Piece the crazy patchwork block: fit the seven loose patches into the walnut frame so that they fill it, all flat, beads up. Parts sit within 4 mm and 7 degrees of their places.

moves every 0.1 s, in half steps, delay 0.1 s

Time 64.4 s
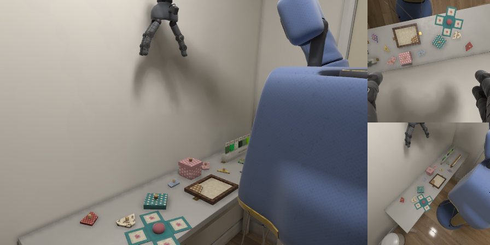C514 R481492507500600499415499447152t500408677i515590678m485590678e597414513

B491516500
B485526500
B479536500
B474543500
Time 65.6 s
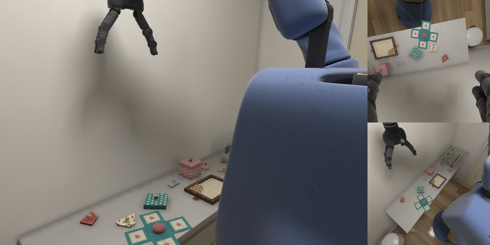C514 R454492454500600499416500446152t500408677i515590678m485590678e570414461

B484527500
B491516500
B496507500
hold
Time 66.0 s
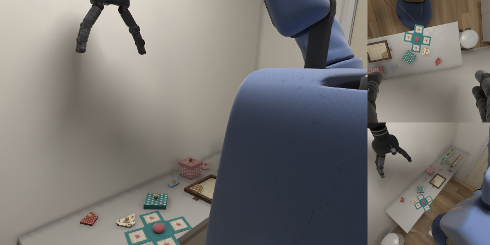C514 R447492442500600500416500446152t500408677i515590678m485590678e563414449

hold
hold
hold
hold
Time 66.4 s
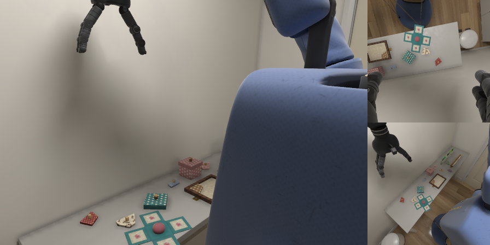C514 R447492442500600499416499447152t500408677i515590678m485590678e563414448

hold
hold
R498510498500494500500t500505500i500495500m500495500
R494524497500484500500t500512500i500488500m500488500
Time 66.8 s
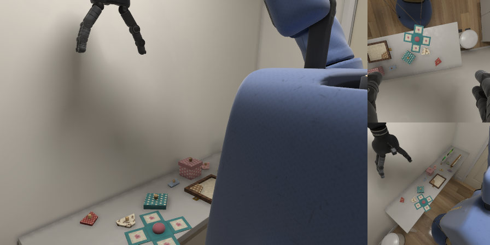C514 R447492442500600499416499446152t500408677i515590678m485590678e563414448

R488546497500472500500
R482568498500460500500t500510499i500490499m500490499
R480584498500452500500t500507499i500489499m500489499
R478590498500448502500t500507500i500489500m500489500e478524536
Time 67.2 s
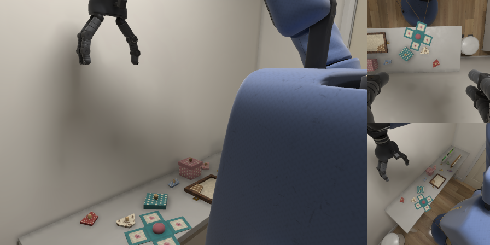C514 R445502442500600499428500430134t500421677i515577678m485577678e560417453

R478590498500446502500t500506500i500488500m500488500
R479590496500446502500t500507500i500487500m500487500
R477590496500446502500t500507500i500488500m500488500
R476592498500446502500t500508500i500488500m500488500e464526520
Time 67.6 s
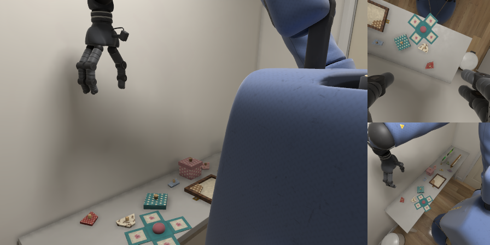C514 R440522442500600500462500408111t500429677i515563678m485563678e554422459

R476592500500446502500t500508500i500488500m500488500e463526514
R478592500500448502500t500509500i500488496m500488496e461526512
R480592498500446502500t500510500i500488490m500488490e459528510
R480590498500446502500t500510500i500487484m500487484e456530507
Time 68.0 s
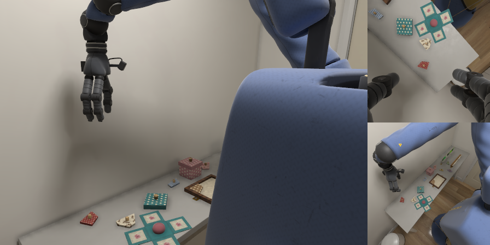C514 R435543443501600500502500400087t500439677i515548677m485548677e545427462

R478592498500446502500t500510500i500488486m500488486e454532503
R478590500500446502500t500511494i500489492m500489492e454532499
R478592500500446502500t500512488i500490497m500490497e451534497
R478592500500448502500t500512484i500489499m500489499e449546511
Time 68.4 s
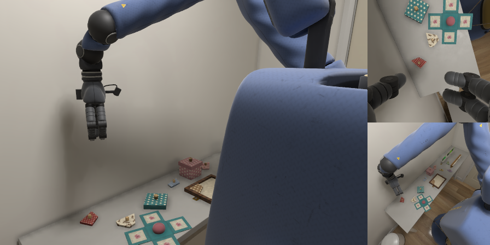C514 R429564443501600500543500410058t500452676i515532661m485532661e535433461

R478590500500448502500t500512487i500494499m500494499e447558528
R478590502500446502500t500510493i500495500m500495500e448566538
R480592500500446502500t500507498i500497500m500497500e446572540
R480590500500448502500t500506500e448582546
